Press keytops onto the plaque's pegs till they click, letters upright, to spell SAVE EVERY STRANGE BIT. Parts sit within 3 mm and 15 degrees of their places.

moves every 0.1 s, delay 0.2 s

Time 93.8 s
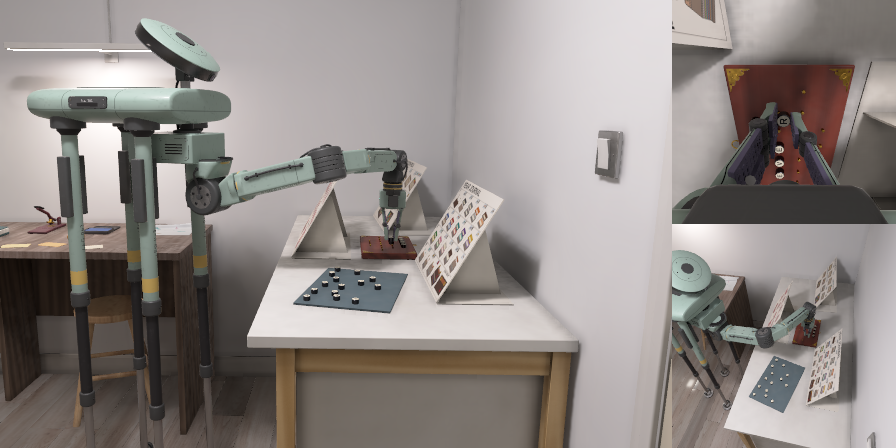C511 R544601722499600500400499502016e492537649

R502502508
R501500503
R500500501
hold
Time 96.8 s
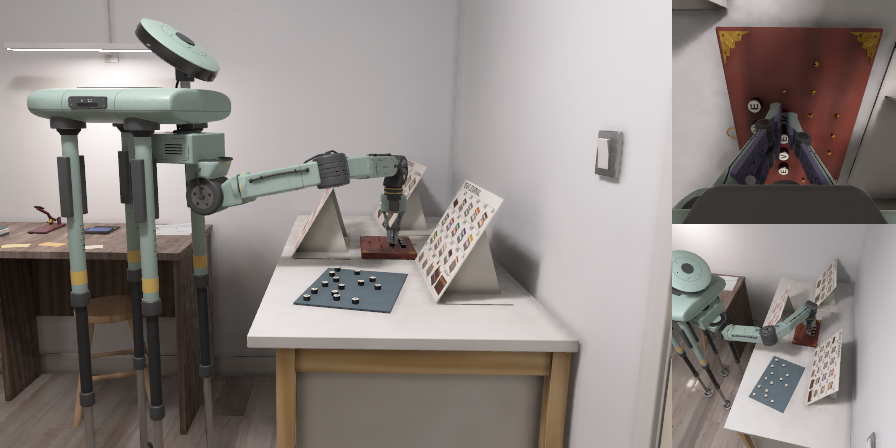C511 R545602726500600500400500502007e493540652

R487493454500503500500e485491453
R484496443500504500500e480490446
R482498438500504501500e475492444
R482499435500505501500e471494445
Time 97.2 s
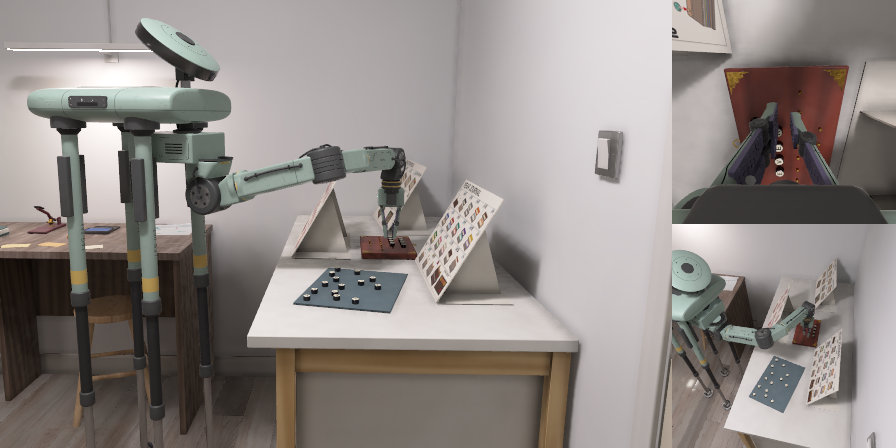C511 R541598711501600500400501506023e487535634

R481500434500505501500e467496446
R481500435500505501500e464497450
R481500435500505501500e462499454
R482501435499504501500e459498458
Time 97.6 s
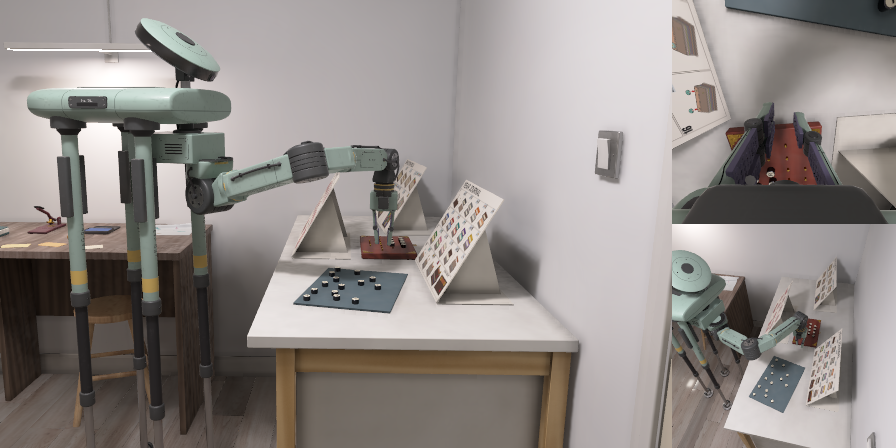C511 R532597684501600500401500513025e473533612

R481501435499504501500
R481503435500505501500
R481508436500505500500e455504468
R483512439500504500500
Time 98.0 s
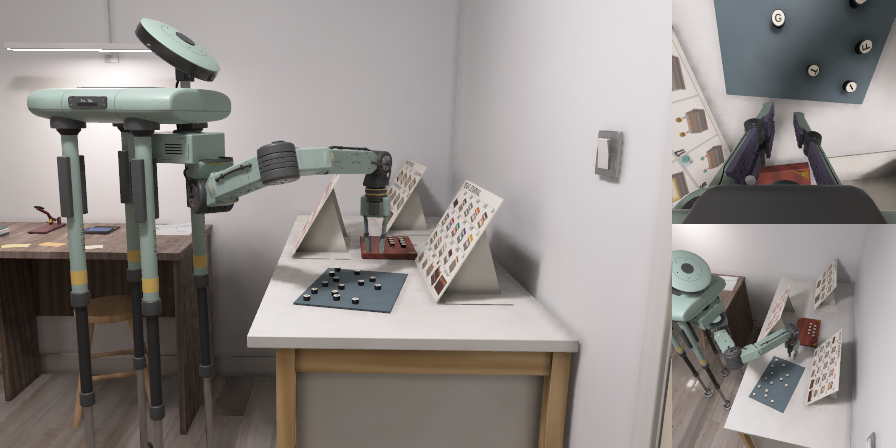C511 R524597657500600500402500519025e455534595

R484514444499504501500
R487515456499503501500
R491513468499502500500
R495508481e487502494
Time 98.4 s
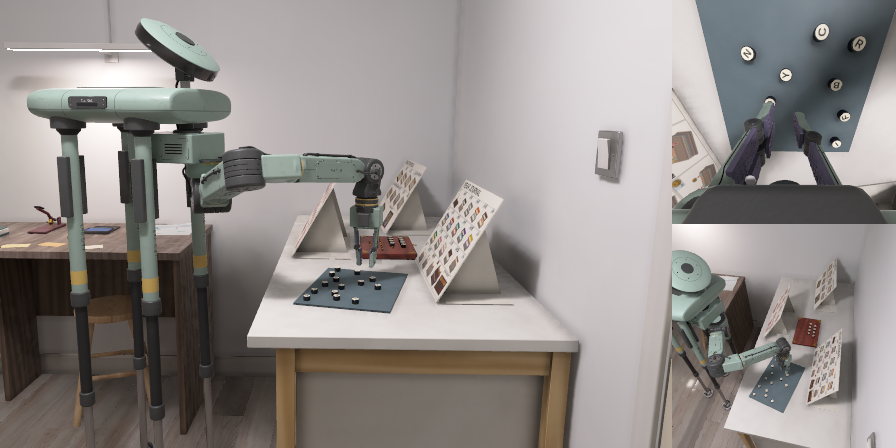C511 R516603631500600500403500526025e438537585

R498504491500501500500e494499498
hold
hold
hold
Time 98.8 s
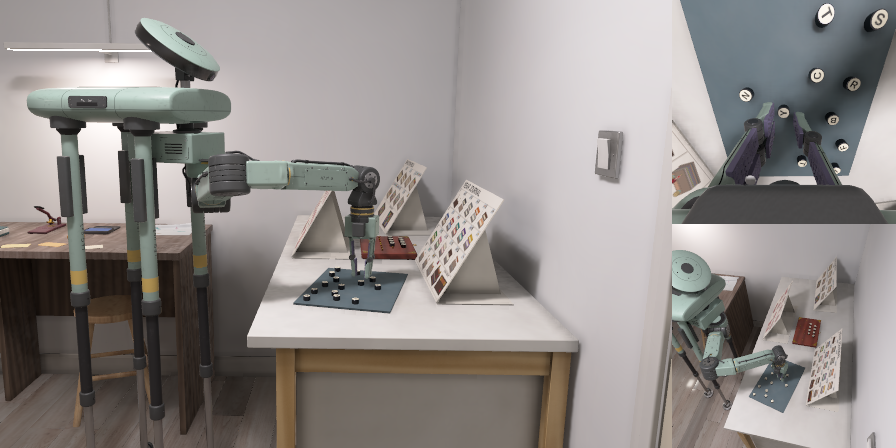C511 R515605626500600500404500527025e435538584

hold
hold
R500505500
R500510501
R500513501
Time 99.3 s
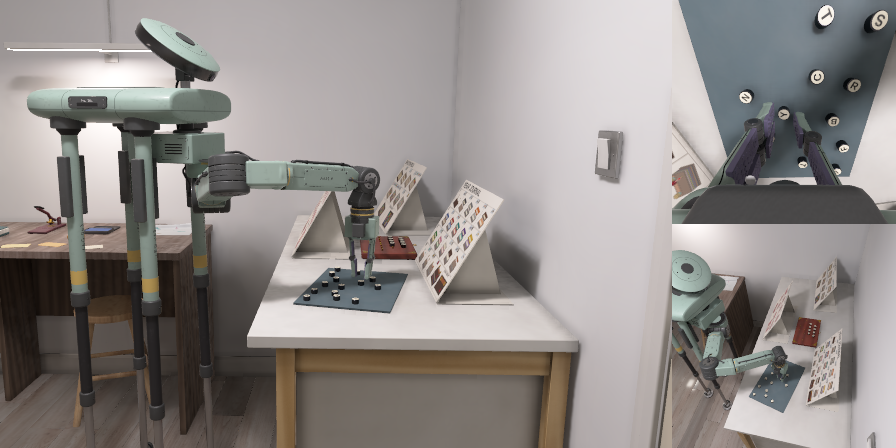C511 R515607626500600500404500527025e435538584

R500511500500500500489
R500506500
R500502500
hold
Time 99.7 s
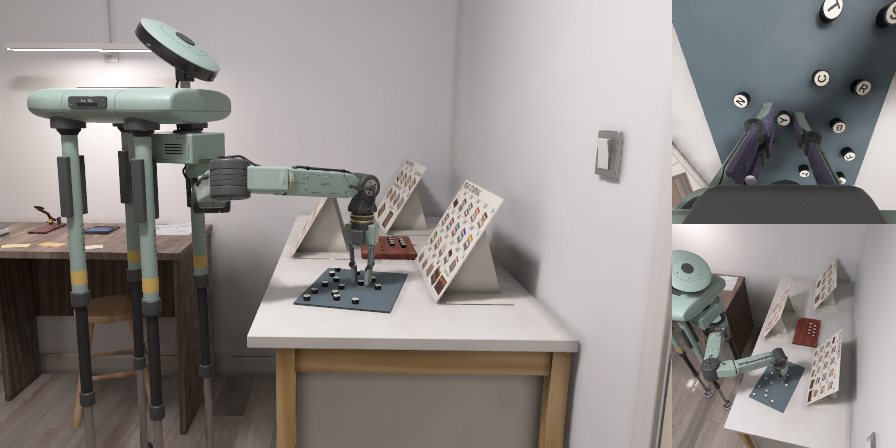C511 R515610626500600500404500527021e435541583

R500499500500500500492
R500493500500500500492
R500485501500500500492
R502479508500499500500
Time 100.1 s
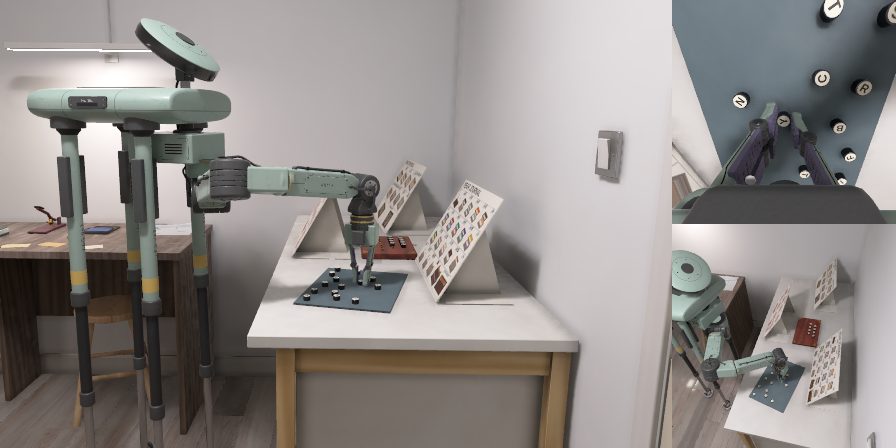C511 R515609626500600500404500527016e435540583

R506478519e513487509
R512482535500497501500e525487514
R516486549500496501500e536490520
R519492560500495500500e544495525
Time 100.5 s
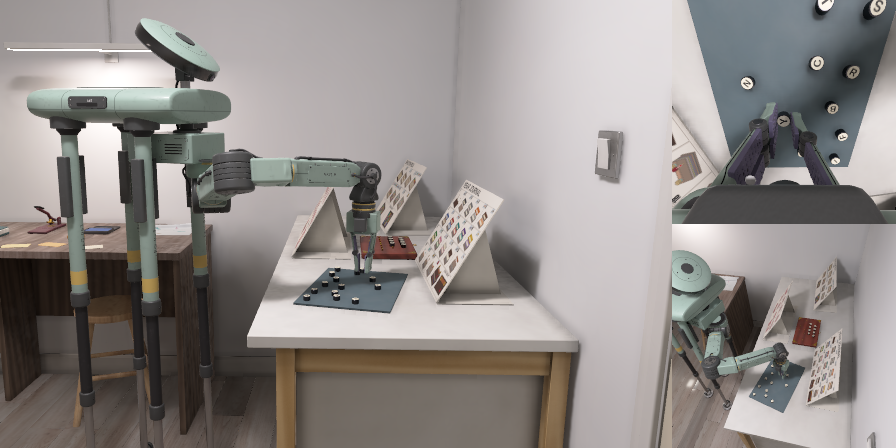C511 R518600637500600500403500524016e440535587

R520496565500495499500e546496530
R521499568500495499500e548498535
R522500569500495500500e548499541
R522500569501494500500e546502545
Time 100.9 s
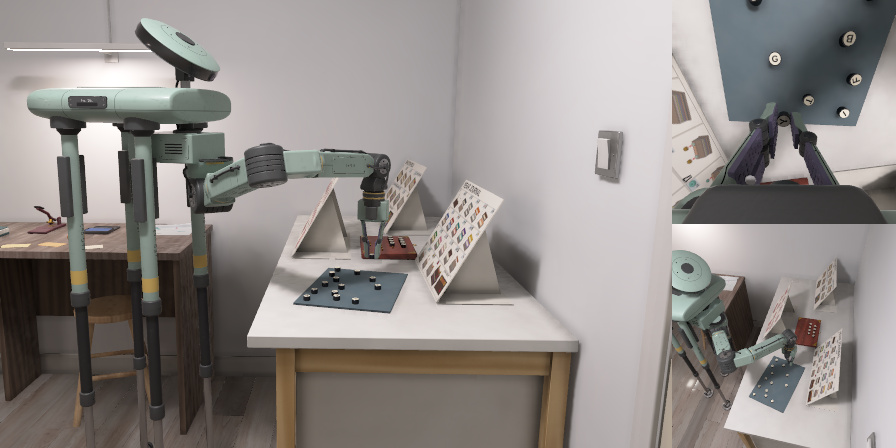C511 R526598660500600499402500518016e460533599

R522500568501494499500e541502547
R522501569501495499500
R522502569500495499500
R520504563500495499500e530507554
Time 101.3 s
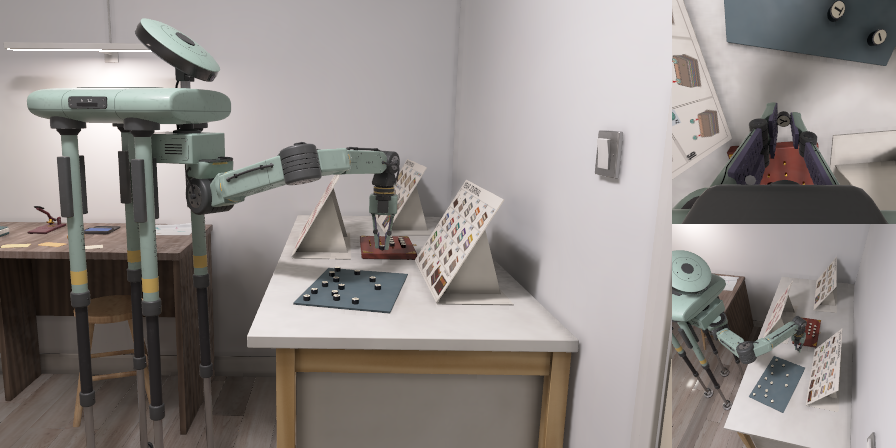C511 R536599689499600500401499510016e479534619

R518505558501495499500e524507551
R515506545501496499500e516507540
R511506533
R507504519500499499500
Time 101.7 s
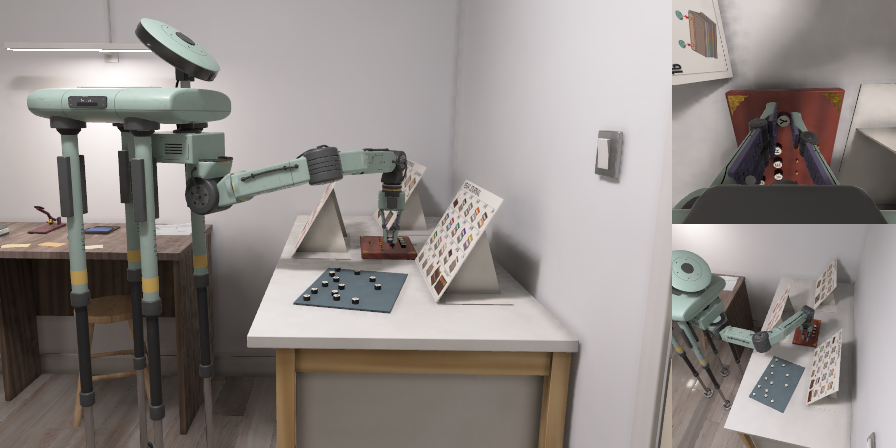C511 R544601715499600500400499503016e490538641

R503502509
R501501502
hold
hold
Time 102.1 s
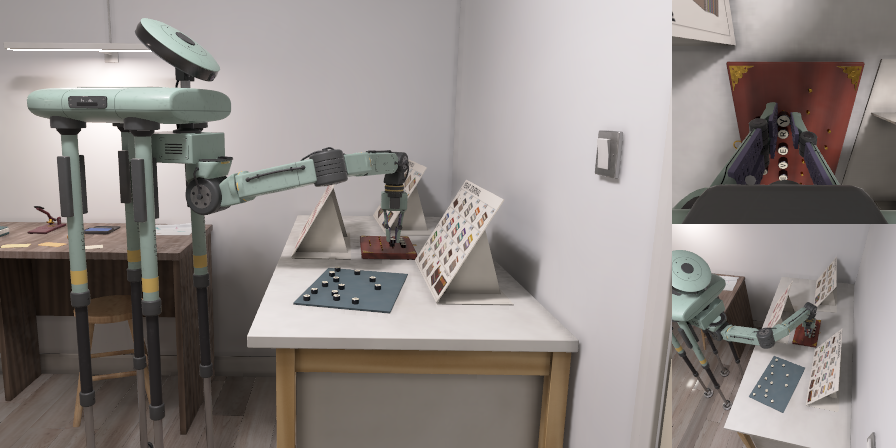C511 R545602719500600500400500503016e492539646

hold
R500500500
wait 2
R500503500500502500500
R501508500500506500500
R501511500500507500500
R500511500
